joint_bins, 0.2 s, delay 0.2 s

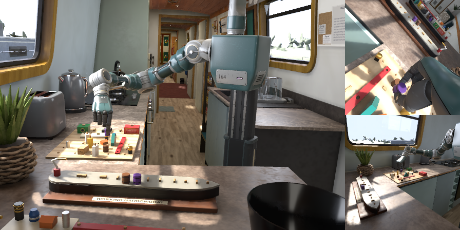R joints -4 61 7 103 90 -71 -46, 445 -344 84, 2 3 -100, 62 78 3, 8, tips 15 31 124, 15 63 125, 7 45 63, -10 42 56, -22 42 51. Torso joints 811. Base. Camera 1281 546 419, -80 -56 -21, -57 82 4

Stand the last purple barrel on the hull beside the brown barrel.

164 107 97 121 108 121 142 0 128 128 128 128 128 128 128 128 128 128 128 128 128 128 128 128 128 128 128
